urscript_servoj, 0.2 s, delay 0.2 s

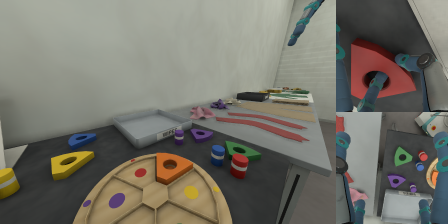R joints 92 80 -55 92 108 -115 -51, 435 -385 349, 0 0 -100, 0 100 0, 126, tips 0 -73 123, 72 0 123, 0 72 123, -72 0 123. L joints 92 105 -124 122 -93 51 77, 300 491 18, 1 0 -100, 69 73 1, 17, tips 0 15 122, 85 0 117, 0 -15 122, -87 0 116. Torso joints 401. Base. Camera 170 -6 241, 96 -6 -27, -7 -100 0
servoj([1.6084, 1.3949, -0.9544, 1.6060, 1.8790, -2.0113, -0.8939]) # right
rq_move(0) # right
set_thumb([0.000, -0.073, 0.123]) # right
set_index([0.072, 0.000, 0.123]) # right
set_middle([0.000, 0.072, 0.123]) # right
set_ring([-0.072, 0.000, 0.123]) # right
servoj([1.6000, 1.8310, -2.1640, 2.1227, -1.6304, 0.8846, 1.3445]) # left
rq_move(221) # left
set_thumb([0.000, 0.015, 0.122]) # left
set_index([0.085, 0.000, 0.117]) # left
set_middle([0.000, -0.015, 0.122]) # left
set_ring([-0.087, 0.000, 0.116]) # left
set_torso([0.401])
set_base([0.000, 0.000, 0.0000])

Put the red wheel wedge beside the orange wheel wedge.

servoj([1.6067, 1.8416, -2.1581, 2.1284, -1.6250, 0.8980, 1.3390]) # left
rq_move(251) # left
set_thumb([0.000, 0.000, 0.115]) # left
set_index([0.082, 0.000, 0.119]) # left
set_middle([0.000, 0.007, 0.109]) # left
set_ring([-0.085, 0.000, 0.118]) # left
set_base([0.000, 0.000, 0.0001])
